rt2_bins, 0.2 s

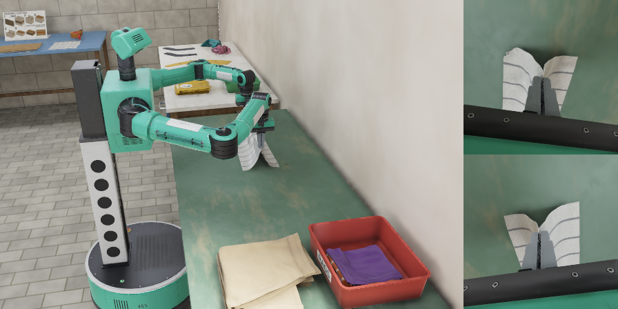R 608 -172 114, 0 -1 -100, -100 1 0, 2. L 610 164 115, 1 0 -100, 100 -1 1, 2. Base. Camera 222 -1931 968, 13 89 -45, 99 -16 -3

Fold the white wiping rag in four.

0 121 129 145 128 128 128 254 121 128 144 128 128 128 255 128 128 128
